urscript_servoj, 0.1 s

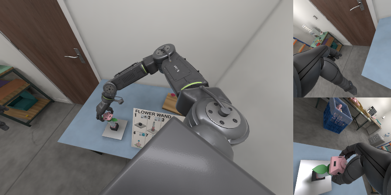R joints 88 39 -115 98 113 -35 -48, 473 -80 210, 0 -2 -100, 3 100 -2, 49, tips 12 9 104, 21 71 105, 5 69 105, -8 34 53, -17 33 48. L joints 115 49 -110 105 73 -64 62, 574 197 425, 0 0 -100, -100 0 0, 81, tips 13 10 103, 18 -89 104, 3 -90 105, -11 -90 102, -24 -88 86. Torso joints 839. Base. Head -44 51. Camera 108 -53 743, 44 -44 -78, -70 -72 0
servoj([1.5408, 0.6852, -2.0104, 1.7036, 1.9766, -0.6140, -0.8378]) # right
rq_move(100) # right
set_thumb([0.012, 0.009, 0.104]) # right
set_index([0.021, 0.071, 0.105]) # right
set_middle([0.005, 0.069, 0.105]) # right
set_ring([-0.008, 0.034, 0.053]) # right
set_little([-0.017, 0.033, 0.048]) # right
servoj([1.9986, 0.8562, -1.9219, 1.8366, 1.2718, -1.1219, 1.0754]) # left
rq_move(0) # left
set_thumb([0.013, 0.010, 0.103]) # left
set_index([0.018, -0.089, 0.104]) # left
set_middle([0.003, -0.090, 0.105]) # left
set_ring([-0.011, -0.090, 0.102]) # left
set_little([-0.024, -0.088, 0.086]) # left
set_torso([0.839])
set_base([0.000, 0.000, 0.0000])
set_head([-0.7739, 0.8973])

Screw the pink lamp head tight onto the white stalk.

servoj([1.7161, 0.6578, -2.2629, 1.8443, 1.5797, -0.3204, -0.0918]) # right
rq_move(147) # right
set_thumb([0.014, 0.025, 0.102]) # right
set_index([0.019, 0.060, 0.104]) # right
set_middle([0.005, 0.061, 0.103]) # right
set_ring([-0.008, 0.034, 0.051]) # right
set_little([-0.017, 0.033, 0.046]) # right
servoj([2.0000, 0.8544, -1.9208, 1.8332, 1.2745, -1.1233, 1.0726]) # left
set_torso([0.838])
